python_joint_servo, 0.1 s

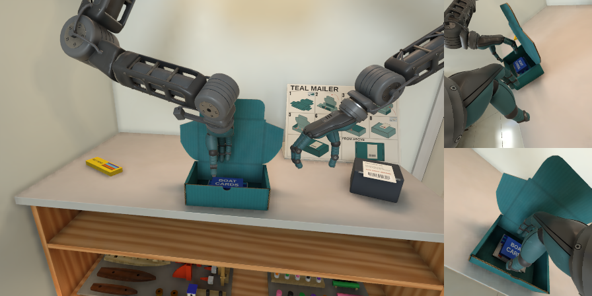R joints 17 31 -79 105 -122 91 69, 130 -81 102, 1 1 -100, -100 -3 -1, 73, tips 15 3 125, 21 91 125, 4 91 125, -13 91 122. L joints 6 71 -80 125 37 -21 -26, 122 173 127, 0 0 -100, -5 100 0, 71, tips 15 -4 125, 21 -89 126, 4 -90 126, -13 -90 121. Torso joints 602. Base. Camera 738 14 387, -92 -12 -36, -14 99 2
right.servo_j([0.295, 0.534, -1.374, 1.827, -2.136, 1.580, 1.208])
right.gripper.move(0.073)
right.move_thumb(0.015, 0.003, 0.125)
right.move_index(0.021, 0.091, 0.125)
right.move_middle(0.004, 0.091, 0.125)
right.move_ring(-0.013, 0.091, 0.122)
left.servo_j([0.104, 1.234, -1.405, 2.184, 0.638, -0.364, -0.453])
left.gripper.move(0.071)
left.move_thumb(0.015, -0.004, 0.125)
left.move_index(0.021, -0.089, 0.126)
left.move_middle(0.004, -0.090, 0.126)
left.move_ring(-0.013, -0.090, 0.121)
torso.move(0.602)
base.move(0.000, 0.000, 0.000)

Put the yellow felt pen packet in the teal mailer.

right.servo_j([0.305, 0.673, -1.307, 1.863, -2.061, 1.552, 1.149])
right.move_ring(-0.012, 0.090, 0.122)
left.servo_j([0.103, 1.233, -1.404, 2.185, 0.636, -0.365, -0.451])
left.gripper.move(0.070)
left.move_ring(-0.013, -0.089, 0.122)
